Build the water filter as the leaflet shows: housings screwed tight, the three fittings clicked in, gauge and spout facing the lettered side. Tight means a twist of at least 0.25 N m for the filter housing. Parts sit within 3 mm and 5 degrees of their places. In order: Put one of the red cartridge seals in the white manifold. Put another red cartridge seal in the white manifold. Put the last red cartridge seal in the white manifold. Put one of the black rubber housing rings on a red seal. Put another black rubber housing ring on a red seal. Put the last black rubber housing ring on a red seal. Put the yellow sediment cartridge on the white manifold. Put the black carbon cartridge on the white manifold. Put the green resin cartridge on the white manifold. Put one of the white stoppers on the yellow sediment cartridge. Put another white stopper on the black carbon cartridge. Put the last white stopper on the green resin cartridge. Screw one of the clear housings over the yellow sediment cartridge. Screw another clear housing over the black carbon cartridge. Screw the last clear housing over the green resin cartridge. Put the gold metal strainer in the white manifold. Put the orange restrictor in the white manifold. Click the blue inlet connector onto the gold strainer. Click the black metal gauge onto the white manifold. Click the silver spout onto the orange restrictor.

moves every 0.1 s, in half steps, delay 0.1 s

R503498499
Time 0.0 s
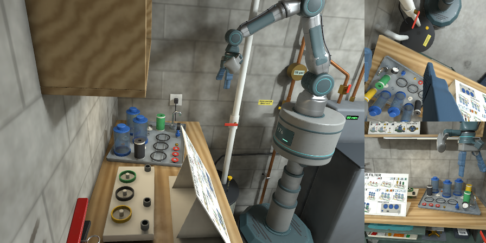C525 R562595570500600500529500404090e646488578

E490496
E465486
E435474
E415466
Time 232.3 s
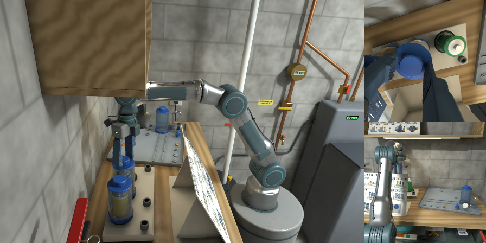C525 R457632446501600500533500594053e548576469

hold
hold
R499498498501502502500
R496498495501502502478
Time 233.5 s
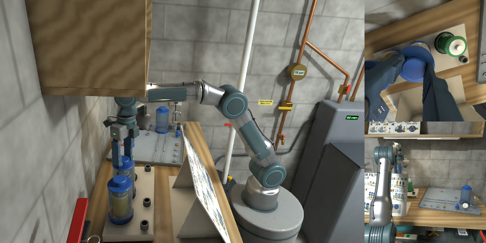C525 R457633444499600501562499579041e549576468

R515498483496612501500
R511498481496612502500
R506498481497612503500
R501498480497612504500
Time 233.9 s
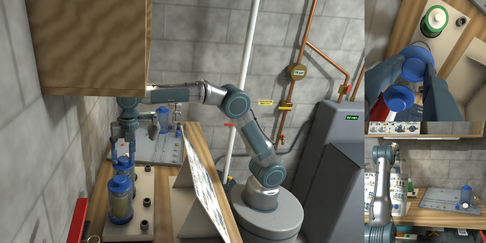C525 R459633440501600501600499506041e549576466

R495498480496612504500
R491498482497612505500
R487498484498612505500
R484498487499612506500
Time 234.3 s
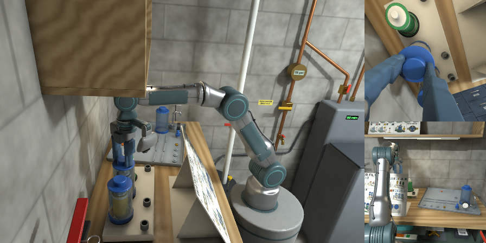C525 R458633436501600500570499429041e546578464

R482498494501612506500
R481498498501608503500
R483498502501596502500
R486498505502580502511
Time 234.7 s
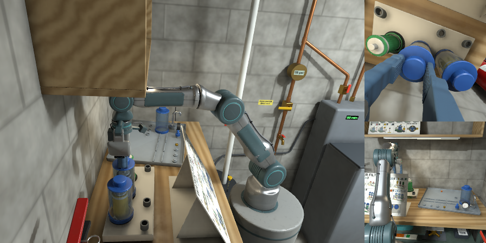C525 R454633434501600499494499400041e543581463

R493498505503546504500
hold
R503498503501500502500
R504496501500494500500
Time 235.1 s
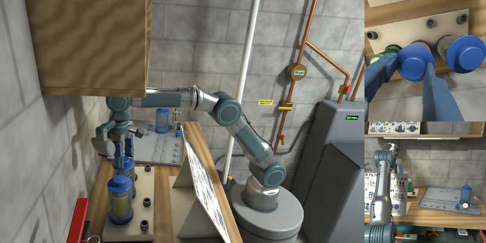C525 R452633435499600500466500406053e542582463

R509496497502466499500
R516494490502434499500
R523494494500410500500
R526494502500394500500
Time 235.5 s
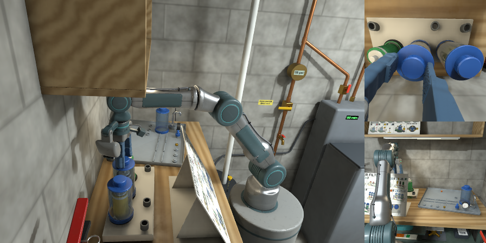C525 R454633433500600500500500400052e544580463

R527496511502388500500
R523496514502388501500
R521498519501388498500
R518498522501388499500
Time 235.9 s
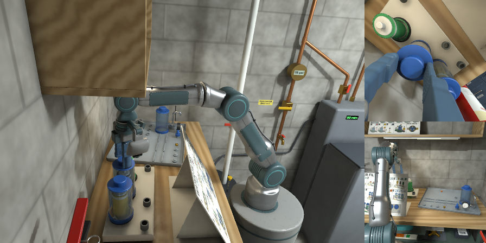C525 R459632436499600500574501433053e549576465

R512498523502388499500
R507496525502388499500
R502496528502388500500
R496496526502388500500
